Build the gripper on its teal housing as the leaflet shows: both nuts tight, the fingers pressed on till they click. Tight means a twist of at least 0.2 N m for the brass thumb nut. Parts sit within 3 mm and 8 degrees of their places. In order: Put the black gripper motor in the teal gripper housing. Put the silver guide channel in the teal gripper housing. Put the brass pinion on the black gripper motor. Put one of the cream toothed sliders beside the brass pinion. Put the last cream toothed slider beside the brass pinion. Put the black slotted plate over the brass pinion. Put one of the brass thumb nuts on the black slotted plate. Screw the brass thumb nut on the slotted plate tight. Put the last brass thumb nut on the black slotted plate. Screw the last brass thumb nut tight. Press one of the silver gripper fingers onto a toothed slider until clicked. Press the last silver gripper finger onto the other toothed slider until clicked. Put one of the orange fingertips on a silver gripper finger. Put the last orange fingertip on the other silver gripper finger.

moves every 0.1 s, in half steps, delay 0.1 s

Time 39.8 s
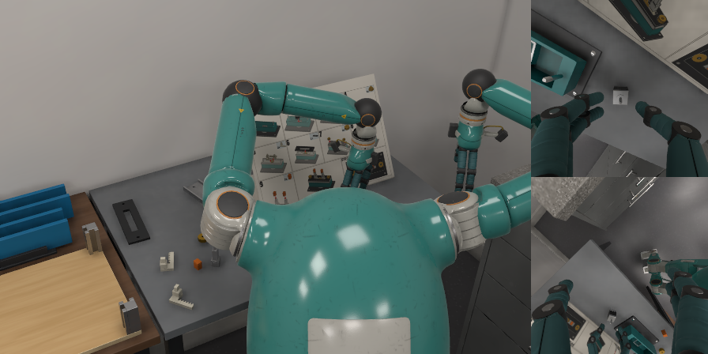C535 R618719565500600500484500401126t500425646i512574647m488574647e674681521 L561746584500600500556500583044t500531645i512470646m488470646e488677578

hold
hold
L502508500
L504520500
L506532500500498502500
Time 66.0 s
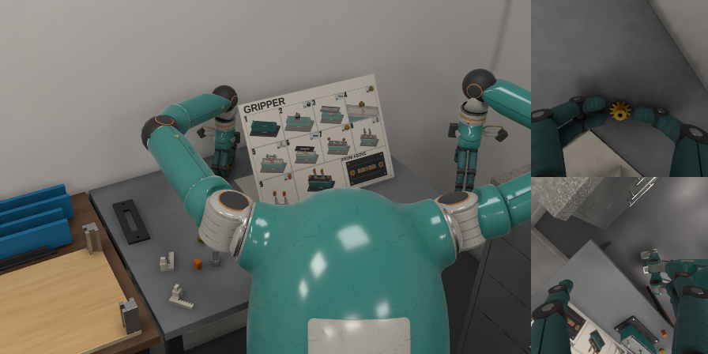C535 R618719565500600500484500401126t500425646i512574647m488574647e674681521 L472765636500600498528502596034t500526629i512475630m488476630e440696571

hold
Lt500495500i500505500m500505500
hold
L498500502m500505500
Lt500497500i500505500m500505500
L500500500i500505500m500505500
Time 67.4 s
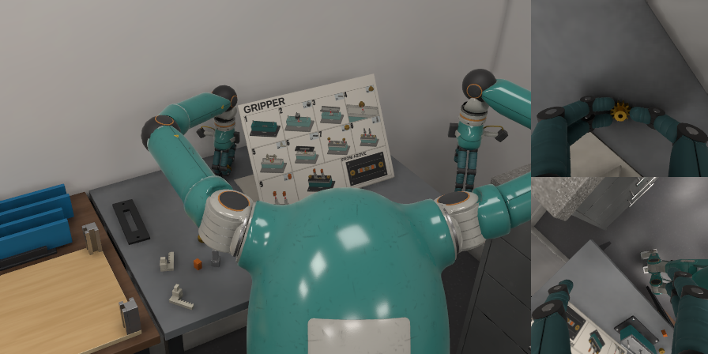C535 R618719565500600499484499401126t500425646i512574647m488574647e674681521 L472764636500600498528502596018t500521629i512485630m488485630e440696571

Lt500496499m500503499
Li500503499m500504499
hold
Lt500495498i500504499
Lt500494497i500505498m500505498
Lt500493497m500506498
Li500506498
L500500498t500492496i500506497
L496486492t500491496m500506497
L488472482500502500500
L471464451500508500500t500490495i500507496m500507496
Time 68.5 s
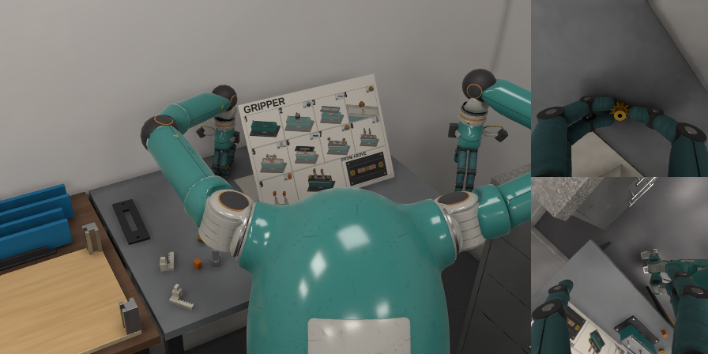C535 R618719565500600499484499401126t500425646i512574647m488574647e674681521 L472763635500600498528502596017t500520630i512485631m488486631e439695570

L454464419500512500500
L442470403500514500500
L440480395498516498500t500489494i500508495m500508496
L450482389498518498500
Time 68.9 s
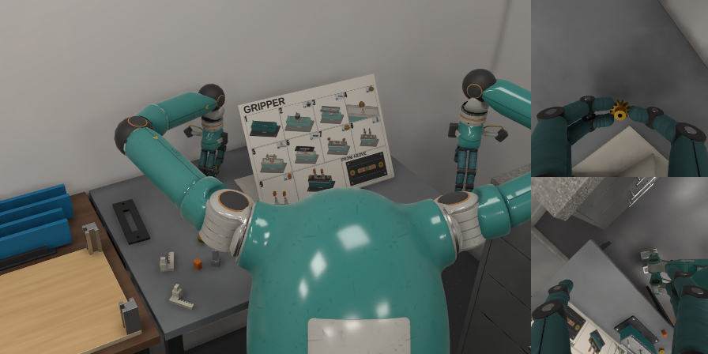C535 R618719565500600500484499401126t500425646i512574647m488574647e674681521 L463756620499600499536501593017t500520630i512485631m488486631e425690558

L464478387498516500500e442476405
L496474388498516500500e460476419
L532468395498516498500e475484441
L568466411498516500500e492488478
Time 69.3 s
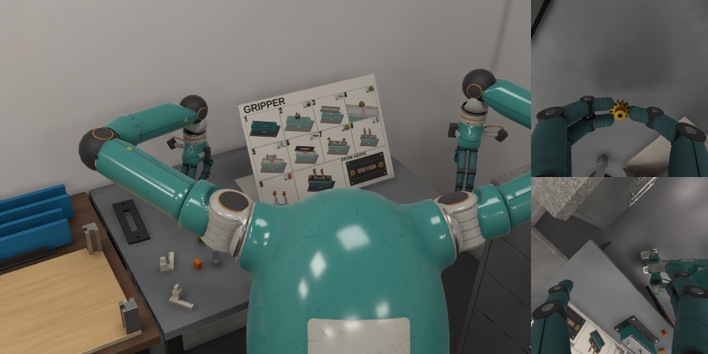C535 R618719565500600499484499401126t500425646i512574647m488574647e674681521 L456751596500600499547501588017t500520630i512485630m488486631e412685537

L594468430498516500500e512486516
L607470446498518500500e529482547
L613470458498518498500
L615470465498516498500
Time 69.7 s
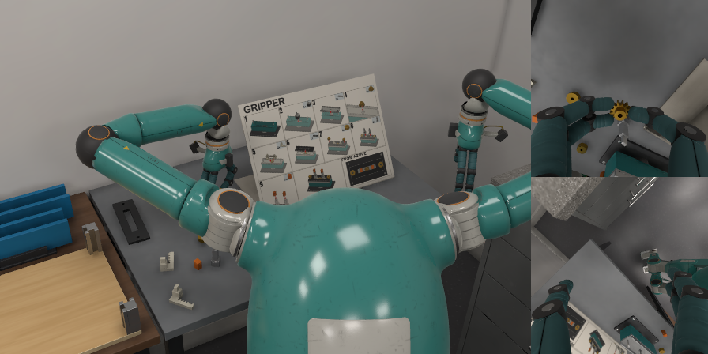C535 R618719565500600500484500401126t500425646i512574647m488574647e674681521 L474744580499600499558501582017t500520630i512485630m488486631e413682539

L617472465498516500500
L617472465498516500500e578472580
L615474465498516498500e588468572
L613480464500516498500e593476568
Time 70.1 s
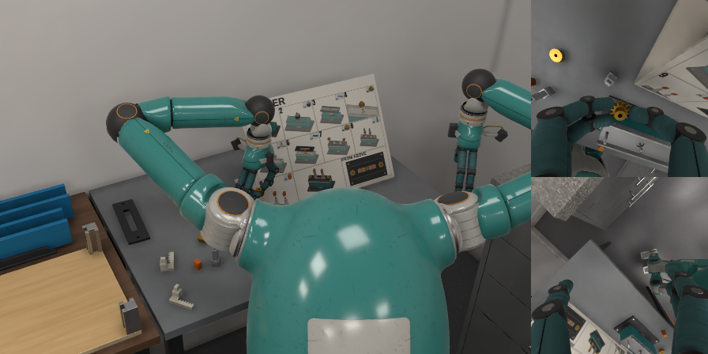C535 R618719565500600499484499401126t500425646i512574647m488574647e674681521 L500738572499600498567502574017t500520630i512485630m488486631e428677556

L607494466500514498500e599480560
L583522476500510498500
L550542485
L522538492
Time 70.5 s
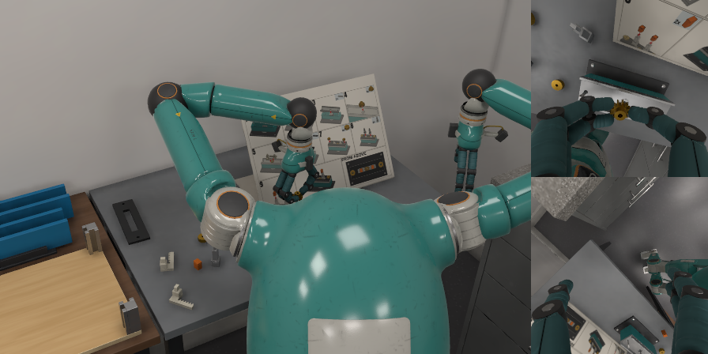C535 R618719565500600499484499401126t500425646i512574647m488574647e674681521 L522738565499600499575502567017t500520630i512485630m488486630e448673569

L506522498
hold
hold
hold
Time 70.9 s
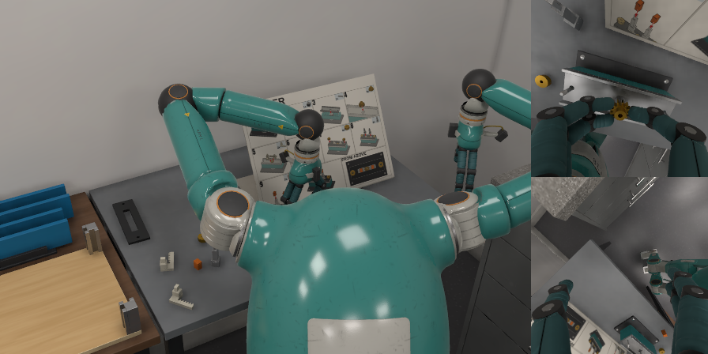C535 R618719565500600499484499401126t500425646i512574647m488574647e674681521 L525743564500600498575501566017t500520630i512485630m488486630e451676572

hold
hold
L498502500498498498500
L498506500498496494500
L498508498500498492500
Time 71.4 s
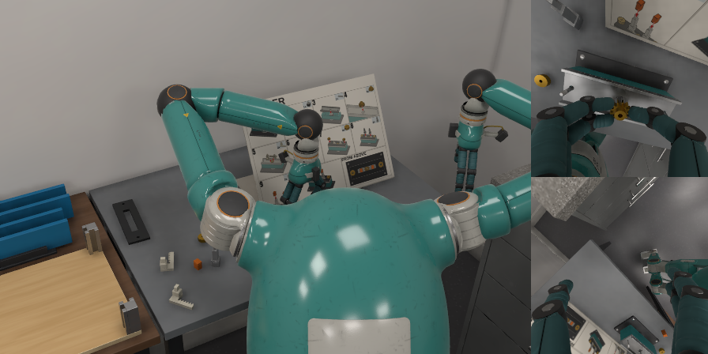C535 R618719565500600500484499401126t500425646i512574647m488574647e674681521 L525743564501600498574501567017t500520630i512485630m488486630e451676572

L498508498
L498508500
L500510500
L500510500
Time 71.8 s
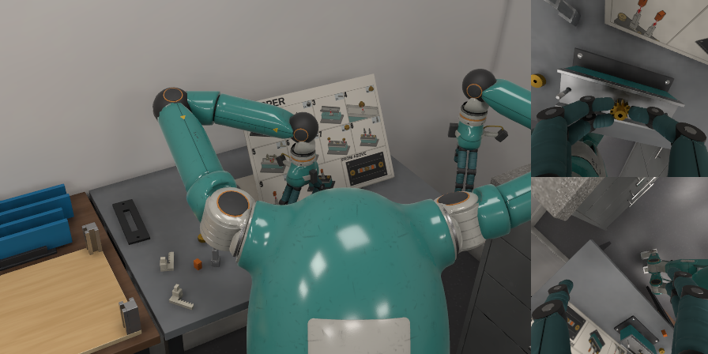C535 R618719565500600500484500401126t500425646i512574647m488574647e674681521 L524745564504600498574498568017t500520630i512485630m488486630e448678571

L500510500
L500508500
L500508500
L500510500
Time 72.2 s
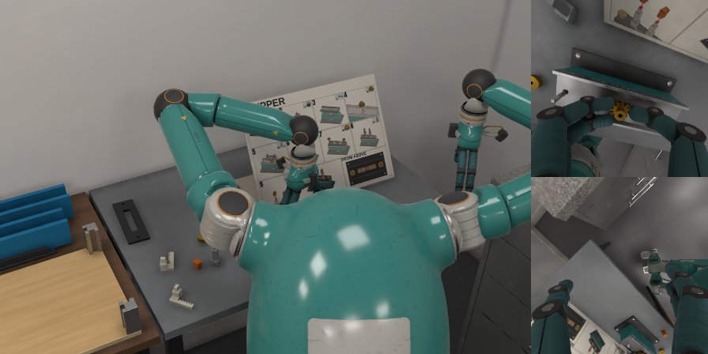C535 R618719565500600500484500401126t500425646i512574647m488574647e674681521 L524747564504600498574498568017t500520630i512485630m488486630e449679572

L500510500
L500506500
L500500500
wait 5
Lt500490494i500507497m500507497
Lt500495498i500503499m500503499
Lt500501500i500499500m500499500
Lt500502500i500498500m500498500
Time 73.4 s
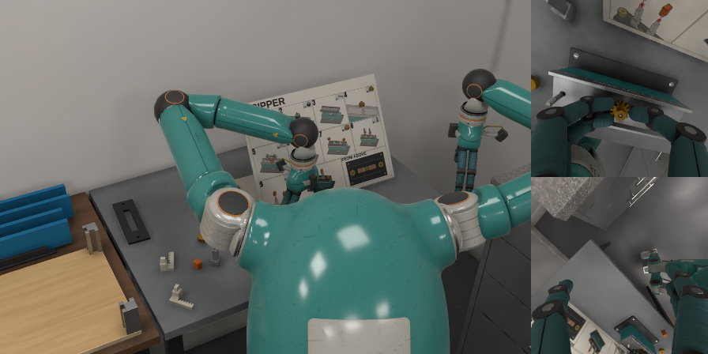C535 R618719565500600499484499401126t500425646i512574647m488574647e674681521 L524749564504600498574498567017t500520630i512485630m488486630e449680572

Lt500504500i500496500m500497500
Lt500505500i500495500m500495500
Lt500503500i500495500m500494500
Lt500500499
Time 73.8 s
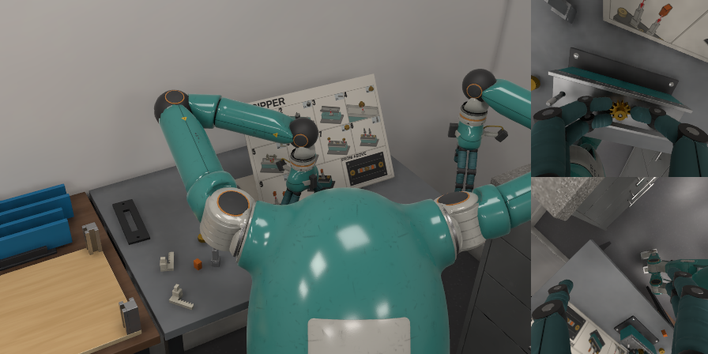C535 R618719565500600499484499401126t500425646i512574647m488574647e674681521 L524749564504600498574498567023t500523630i512482630m488483630e449680572

hold
hold
Lt500499500
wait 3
L492484502t500501500i500498500m500498500
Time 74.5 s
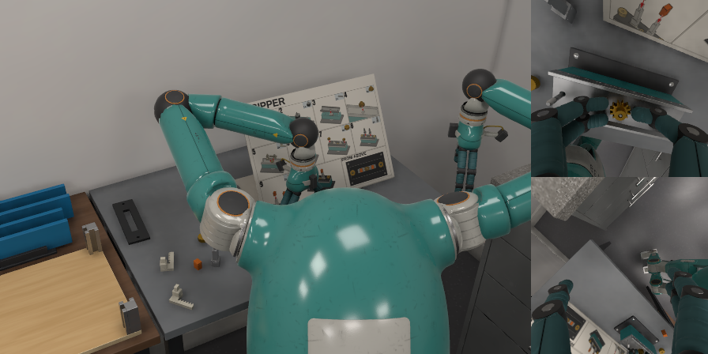C535 R618719565500600500484499401126t500425646i512574647m488574647e674681521 L524749564504600498574498567027t500523629i512479630m488479630e449680572

L476470507500504500500
L442468521500518500500
L407476530500530502500
L389486536500536502500
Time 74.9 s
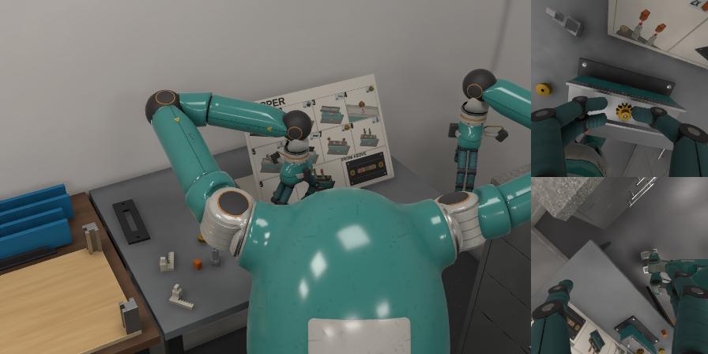C535 R618719565500600500484500401126t500425646i512574647m488574647e674681521 L518744566504600498578498563029t500524629i512477630m488477630e442679568

L383492539500540502500e406510420
L381496539502540502500
L381496539502540502500
L381498539502540502500
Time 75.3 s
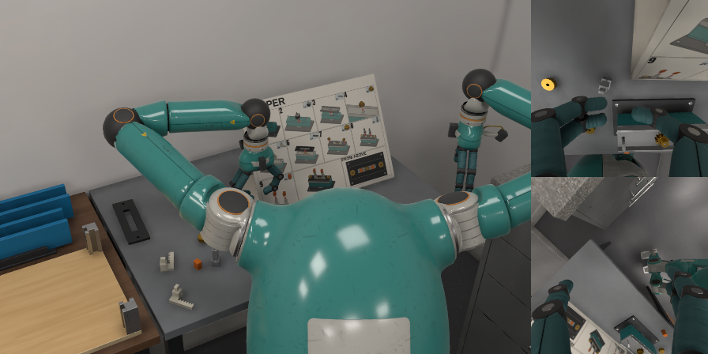C535 R618719565500600500484500401126t500425646i512574647m488574647e674681520 L493742574503600498592498539030t500524629i512477630m488477631e421681551

L381498539502540504500
L381500539502540504500
L387502538502538502500
L405512530502528502500
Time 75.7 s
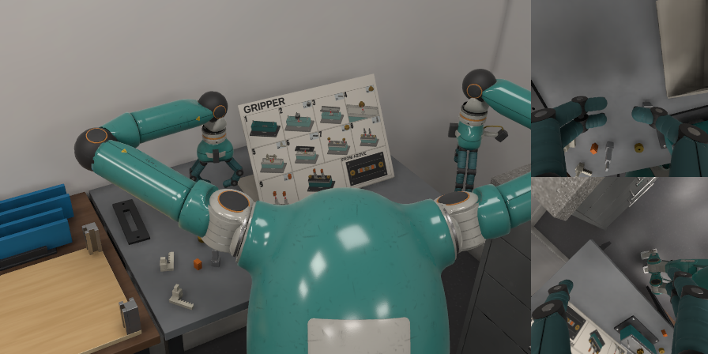C535 R618719565500600500484500401126t500425646i512574647m488574647e674681520 L467741583501600499599499510030t500524629i512477630m488477631e411684534

L429520522502518502500
L462520513
L488514506
L498508500500500500500
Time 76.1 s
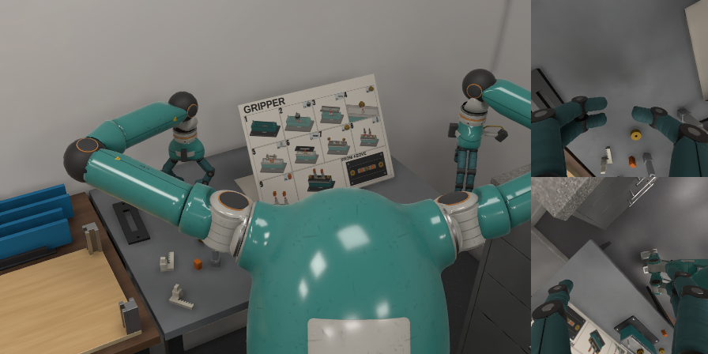C535 R618719565500600500484500401126t500425646i512574647m488574647e674681521 L451744588500600500600500495030t500524629i512477630m488477631e408685528

hold
L500500500
hold
B500500501
B496497509
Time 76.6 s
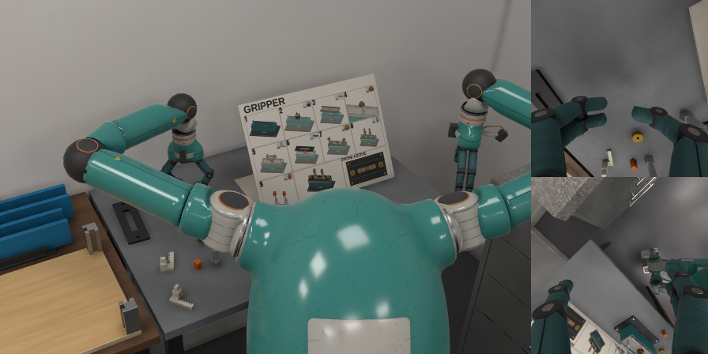C535 R618719565500600500484500401126t500425646i512574647m488574647e674681521 L450745588500600500600500495030t500524629i512477630m488477631e408685527

B490491524
B483485541
B477480555
B474476564
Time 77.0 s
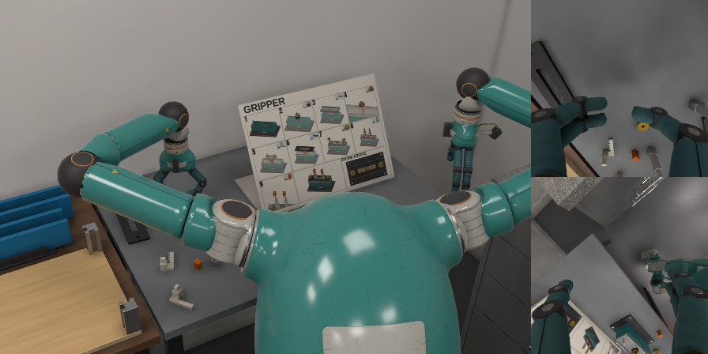C535 R615719567500600499493499400126t500425646i512574647m488574647e675681526 L446746575500600499600500504030t500524629i512477630m488477631e408685515

B473475567
B474476564
B477479557
B482483546
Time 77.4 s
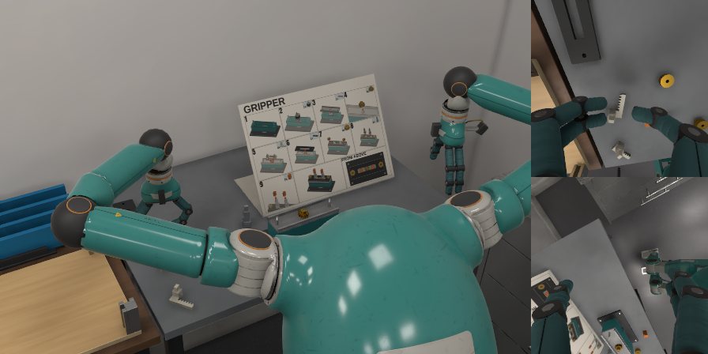C535 R608719568500600499512499401126t500425646i512574647m488574647e674681540 L440745543500600500597500524030t500524629i512477630m488477631e415685477

B488489530
B495495513
hold
hold
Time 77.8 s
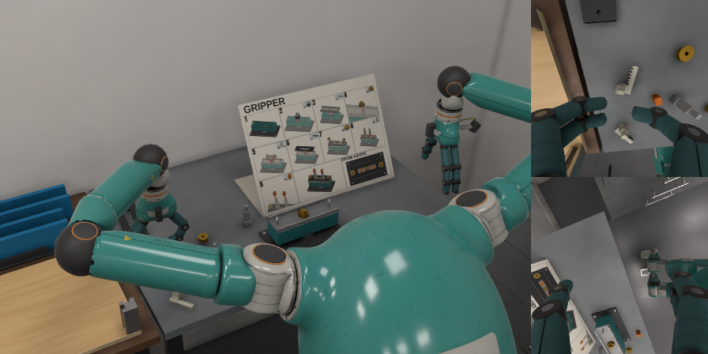C535 R605719569500600500520500402126t500425646i512574647m488574647e673681548 L440745531500600500595500531030t500524629i512477630m488477631e421685459

hold
hold
hold
hold
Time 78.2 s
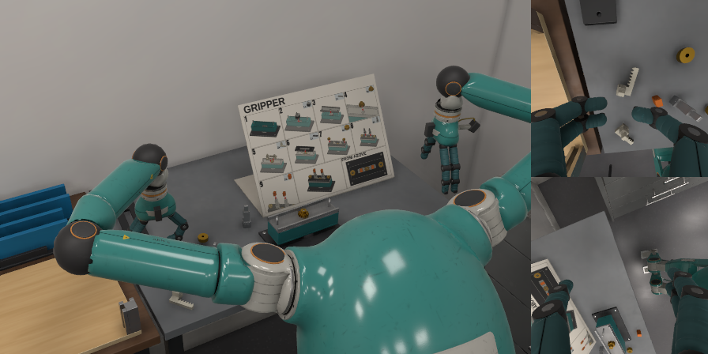C535 R605719569500600500520500402126t500425646i512574647m488574647e673681547 L440745531500600500595500531030t500524629i512477630m488477631e421685459

L500510502500508500500
L502522502500516500500
L502530502500522500500
L502534504502524500500
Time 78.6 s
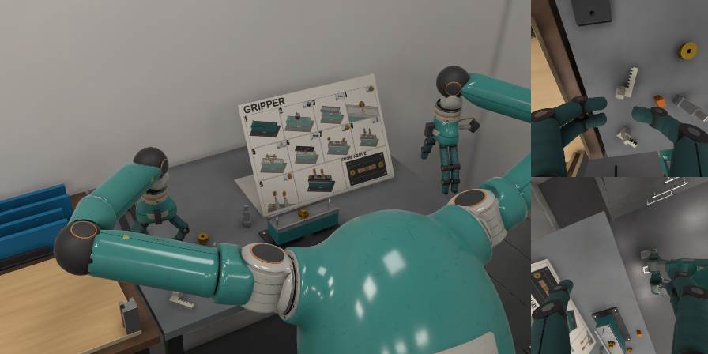C535 R605719569500600500520500402126t500425646i512574647m488574647e673681547 L440748531500600500597500523030t500524629i512477630m488477631e421686460

L502526502502518500500
L500512502500508500500
hold
hold
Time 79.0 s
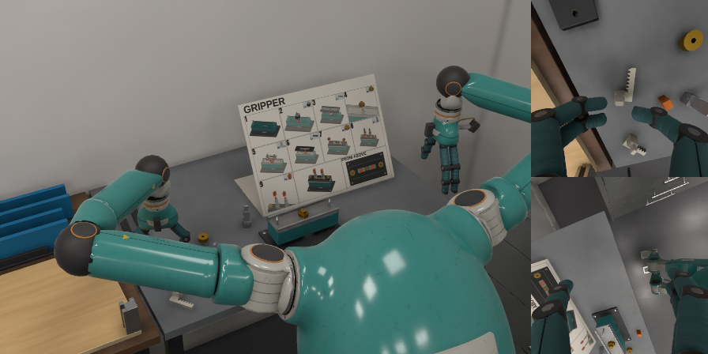C535 R605719569500600500520500402126t500425646i512574647m488574647e673681547 L440753532500600500599500513030t500524629i512477630m488477631e421687460

hold
hold
L500500500
L500500500500502500500
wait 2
L500514500
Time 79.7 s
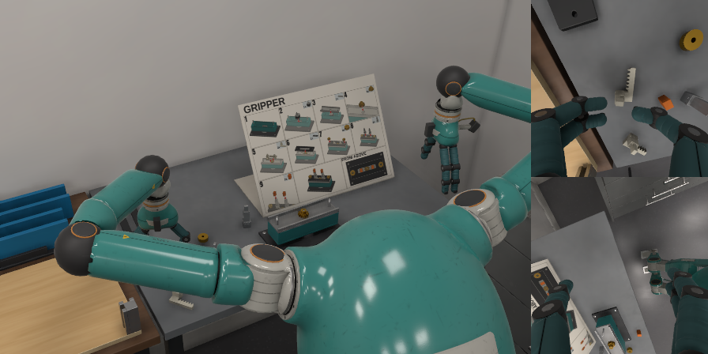C535 R605719569500600500520499402126t500425646i512574647m488574647e673681547 L440753532500600500599500512030t500524629i512477630m488477631e421687460

L500528500502500500500
L500538500
L498542498500502500500
L500530500
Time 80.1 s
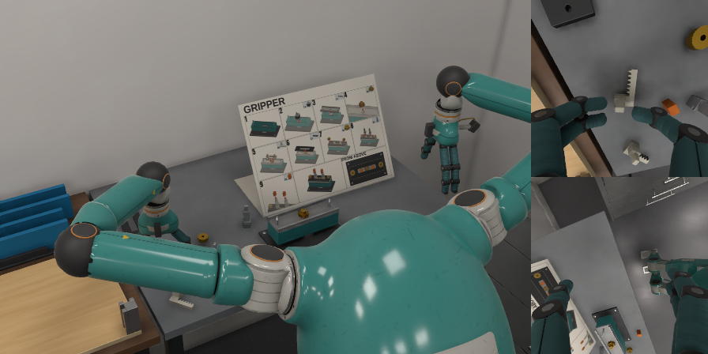C535 R605719569500600500520500402126t500425646i512574647m488574647e673681547 L440758532500600501599500512030t500524629i512477630m488477631e420688461

L500516500
hold
hold
hold
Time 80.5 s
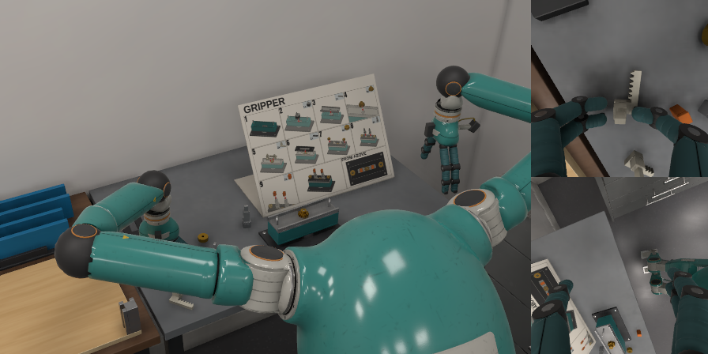C535 R605719569500600500520499402126t500425646i512574647m488574647e673681547 L440763532500600500599500511030t500524629i512477630m488477631e420689461

Lt500494500i500505500m500505500
hold
Li500505500m500505500
Lt500497500i500505500m500505500
Li500505500m500505500
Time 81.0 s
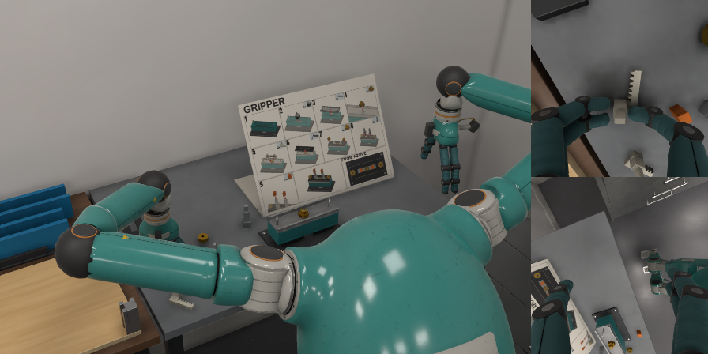C535 R605719569500600500520500402126t500425646i512574647m488574647e673681547 L440763532500600501599500511020t500519629i512481630m488481630e420689461

Lt500498500i500505500m500505500
Lt500497500i500505500m500505500
Lt500496500i500505500m500505500
Lt500501500i500501500m500501500
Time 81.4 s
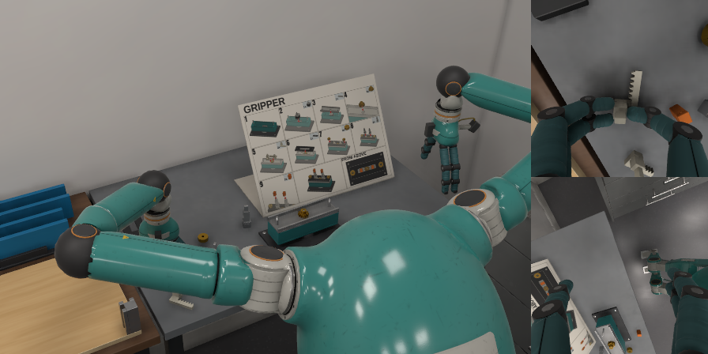C535 R605719569500600500520499402126t500425646i512574647m488574647e673681547 L440762532500600501599500511014t500517630i512486631m488486631e420689461

Lt500496497i500503498m500503498
Lt500492494i500507496m500507496
Lt500487492i500510494m500509494
Lt500489493
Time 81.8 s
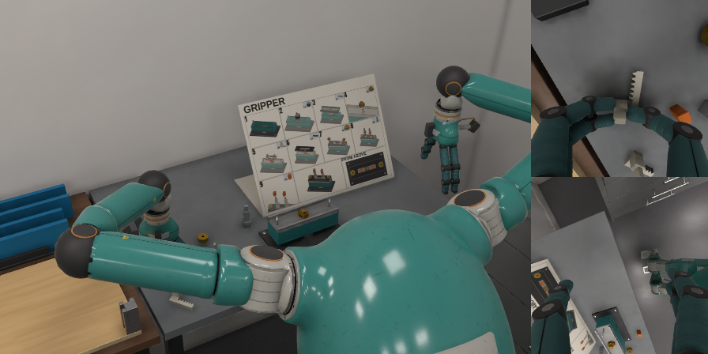C535 R605719569500600500520499402126t500425646i512574647m488574647e673681547 L440762532500600501599500511011t500516629i512488630m488488630e420689461

Lt500488494i500510495m500510495
hold
hold
L500482500
L502458502500498500500
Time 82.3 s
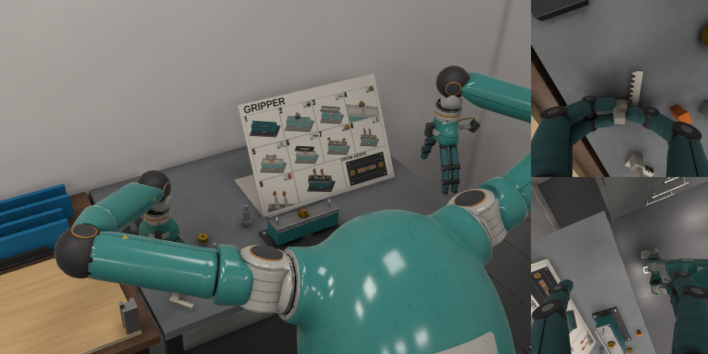C535 R605719569500600500520499402126t500425646i512574647m488574647e673681547 L440762532500600500599500511010t500515629i512488630m488488630e420689461

L510428504500486500500
L524410511500472500500
L556420523500452502500
L587444536500436502500e506488570
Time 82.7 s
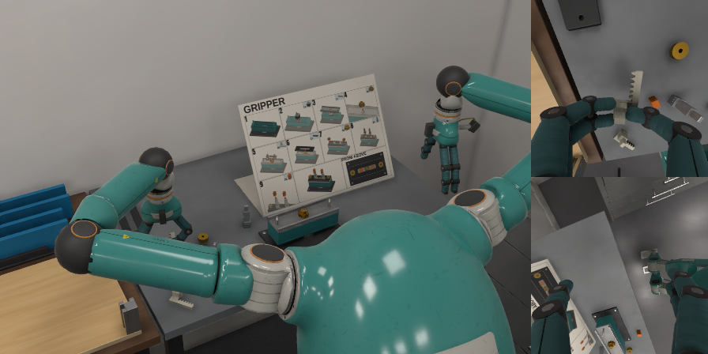C535 R605719569500600500520500402126t500425646i512574647m488574647e673681547 L444746534500600501596500526010t500515629i512488630m488487630e421686461

L605466542498432502500e512488592
L613480544498430500500e520490602
L613488544500428500500
L613488544500428500500
